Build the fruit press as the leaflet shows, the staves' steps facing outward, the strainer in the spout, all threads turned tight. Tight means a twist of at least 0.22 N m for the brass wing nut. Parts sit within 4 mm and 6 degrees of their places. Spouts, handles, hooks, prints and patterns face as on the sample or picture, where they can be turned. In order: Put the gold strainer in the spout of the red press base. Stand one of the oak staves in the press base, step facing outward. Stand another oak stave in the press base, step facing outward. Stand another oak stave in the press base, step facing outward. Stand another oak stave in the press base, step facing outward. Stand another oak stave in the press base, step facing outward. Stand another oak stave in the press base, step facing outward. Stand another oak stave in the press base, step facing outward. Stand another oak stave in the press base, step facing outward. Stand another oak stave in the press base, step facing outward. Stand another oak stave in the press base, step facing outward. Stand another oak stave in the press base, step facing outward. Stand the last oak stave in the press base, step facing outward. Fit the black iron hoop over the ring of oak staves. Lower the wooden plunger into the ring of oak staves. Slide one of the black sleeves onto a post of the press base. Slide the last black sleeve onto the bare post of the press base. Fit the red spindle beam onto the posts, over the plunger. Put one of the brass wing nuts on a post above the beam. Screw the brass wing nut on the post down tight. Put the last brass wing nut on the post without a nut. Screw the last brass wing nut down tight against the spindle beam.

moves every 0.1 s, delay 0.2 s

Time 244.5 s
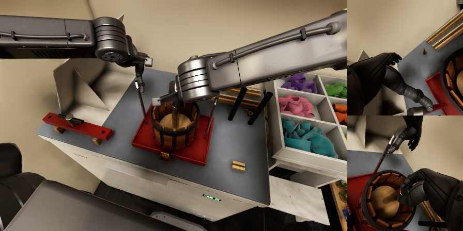C553 R501589331497600502477498597019t513522604i520553605m506553605r492536547l482535543e570512285 L474585357499600502479501402080t532528591i518396594m504395596r489395592l476399575e397530305 E517552

hold
hold
R495497500
R494498501499500500500
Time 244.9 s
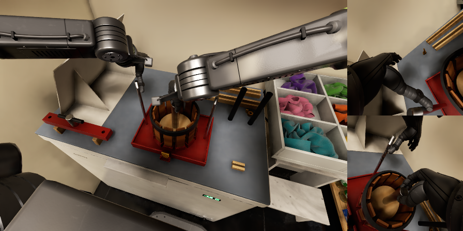C553 R500589331497600502478498597019t513522604i520553605m506553605r492536547l482535543e570512285 L474585357499600502479501402080t532528591i518396594m504395596r489395592l476399575e397530305 E517552

R494500501 Lt468513488
R495503500t500523492
R496504499
R497505499
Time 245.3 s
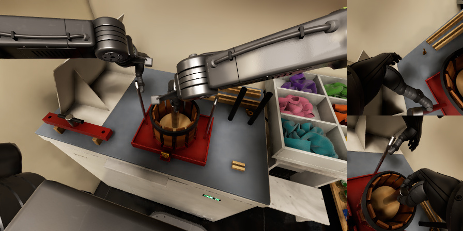C553 R500589331497600501478498597019t513522604i520553605m506553605r492536547l482535543e570512285 L474585357499600502479501402080t532528591i518396594m504395596r489395592l476399575e397530305 E517552

R496505499
R496505499
R496505499
R496505499 Lt468512488
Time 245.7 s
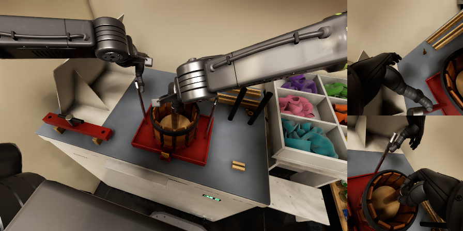C553 R500592331497600501478498597019t512522604i520553605m506553605r492536547l482535543e570514286 L474585357499600501479501402080t532528591i518396594m504395596r489395592l476399575e397530305 E517552

R496505499
R496505499
R496505500
R496503499e503508503
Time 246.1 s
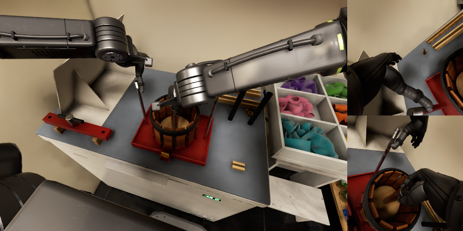C553 R500594331497600501477498597019t512522604i520553605m506553605r492536547l482535543e569515287 L474585357499600502479501402080t532528591i518396594m504395596r489395592l476399575e397530305 E517552

Lt468512489
R497500500
Lt467512489
R496498499 L496500499500500500500t465511489
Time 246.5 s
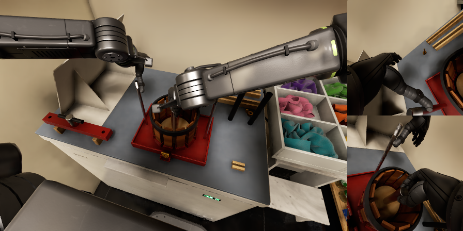C553 R500596331497600501478498597019t512521604i520553605m506553605r492536547l482535543e570517288 L473585357499600502480502402080t532528591i518396594m504395596r489395592l476399575e397530305 E517552

Lt467512489
hold
R497498500 L495500500
hold
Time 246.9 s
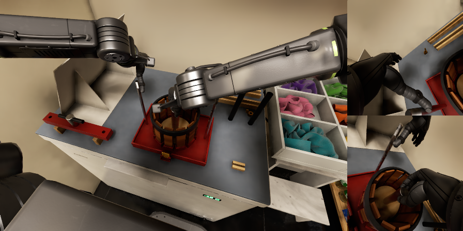C553 R500596331497600501478498597019t512521604i520552605m506553605r492536547l482535543e570517288 L474585357499600502483502401080t529529591i518396594m504395596r489395592l476399575e399530306 E517552

hold
L495499500
L496499500
Rt503523492i499493498m499486492 Lt474510489
L496499501t476510489
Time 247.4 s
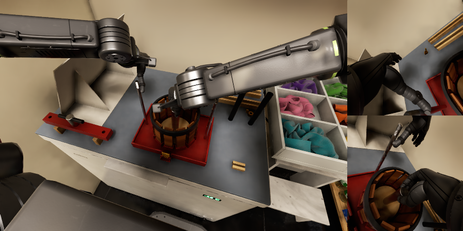C553 R500596331497600501478498597019t512521604i520552605m506553605r492536547l482535543e571517288 L474585357499600502483502401080t528530590i518396594m504395596r489395592l476399575e399529306 E517552

Lt477510490
hold
L495500500
Lt478511489
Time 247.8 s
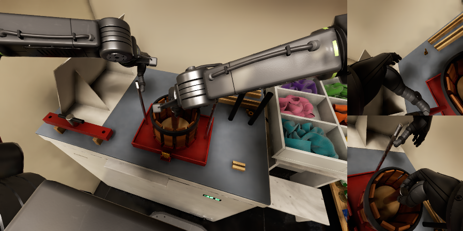C553 R500596331497600501478498597019t513521604i520553605m506553605r492536547l482535543e571517288 L475584358499600502483502401080t526530590i518396594m504395596r489395592l476399575e400529307 E517552

hold
R497500499t501518494i499494498m499489495
Rt500506499i500498500m499496499
Rt500499500i500501500m500501500
Rt500499500i500502500
Rt500499500i500502500m501502500 L495500499500504499500
Rt500498500i500503500m500502500
Rm500503500
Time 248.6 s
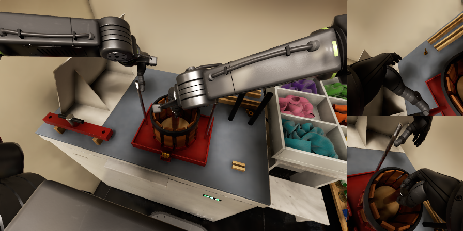C553 R500596331497600501478498597023t512519604i520554605m506555605r492536547l482535543e571518288 L475584358499600502483502401080t525530590i518396594m504395596r489395592l476399575e400529307 E517552

hold
Rt500501500i500502500m500502500r500499503l500498502 Lt478510489
Ri500502500m499502500l500498505
R498498499t500502500r500497504l500499503
R498494499r500499504l500500502 Lt478510490
R497488499r500500504l501500501 Lt478510490
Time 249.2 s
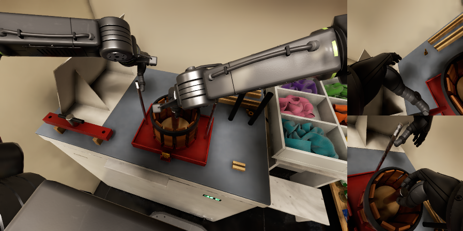C553 R500596331497600501478498597027t512518604i520558605m506558605r492535549l482533545e571518288 L475584358499600502483502401080t525530590i518396594m504395596r489395592l476399575e400529307 E517552

R497481499
R497477499l500500501 Lt478510490
R497478499r500500501l500500501 Lt476508490
R498483498l500500501 Lt477508490
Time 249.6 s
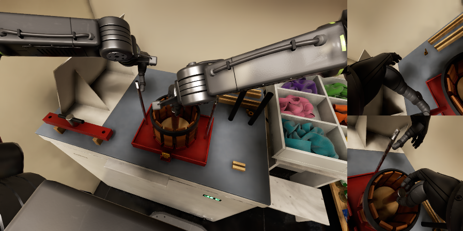C553 R500592331497600501477498597027t512519604i520559605m505559605r492534554l482533547e572516287 L475584358499600502483502401080t526531591i518396594m504395596r489395592l476399575e400529307 E517552

R498490499l500500501 Lt479508490
R497495499l500500502
Lt480509490
hold
